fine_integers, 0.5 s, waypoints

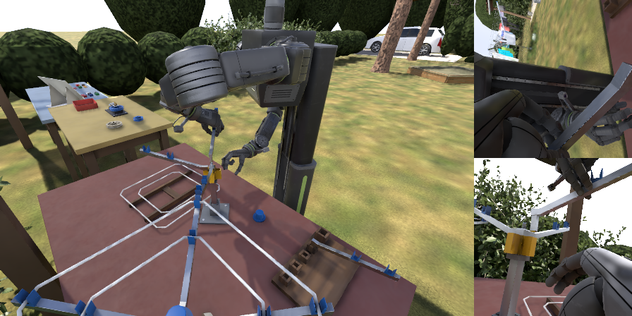R 209 77 139, 46 66 -59, 80 -3 59, 40, tips 12 13 104, 20 65 105, 5 65 105, -8 34 56, -17 33 50. L 270 61 304, -17 -53 -83, 97 -22 -6, 8, tips 12 -27 105, 21 -47 106, 5 -48 105, -9 -36 47, -18 -35 43. Base. Camera 338 803 641, -18 -84 -52, -98 20 1
20935,7703,13933,-17260,-21449,-13871,3980,1249,1303,10416,1975,6539,10512,514,6546,10482,-824,3375,5566,-1749,3316,4981,26993,6121,30350,21177,17268,-6994,774,1235,-2744,10479,2056,-4716,10632,527,-4840,10527,-867,-3559,4723,-1828,-3505,4328,0,0,0

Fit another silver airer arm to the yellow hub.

20984,7661,13934,-17212,-21503,-13851,4012,1275,1136,10448,1970,6541,10542,515,6585,10536,-830,3410,5570,-1798,3311,5041,26993,6121,29950,20919,17428,-7228,0,1510,-3905,10144,1887,-3952,10313,550,-4566,10391,-796,-3397,4854,-1799,-3504,4333,7,5,-1
